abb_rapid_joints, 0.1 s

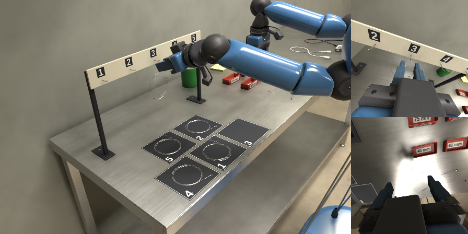R joints -22 22 86 0 -109 22, 529 -33 132, 0 0 -100, 0 -100 0, 94. L joints 26 7 103 36 -51 -28, 638 376 244, 93 -5 -37, 0 -99 14, 26. Torso joints 795. Base. Camera 2 996 553, 61 -62 -49, -74 -67 -7
T_ROB_R: MoveAbsJ [-22.1,22.4,86.4,0.0,-108.8,22.1], vmax, fine, tool0;
T_ROB_R: g_MoveTo 94.0;
T_ROB_L: MoveAbsJ [26.2,6.9,103.0,36.1,-50.8,-28.0], vmax, fine, tool0;
T_ROB_L: g_MoveTo 25.7;
Set_torso [795.5];
Set_base [0.0,0.0,0.0];

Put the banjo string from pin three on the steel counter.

T_ROB_R: MoveAbsJ [-22.1,22.4,86.5,0.0,-108.8,22.1], vmax, fine, tool0;
T_ROB_L: MoveAbsJ [25.3,8.7,100.7,35.5,-49.8,-27.6], vmax, fine, tool0;
T_ROB_L: g_MoveTo 13.7;
Set_base [0.1,0.1,0.0];
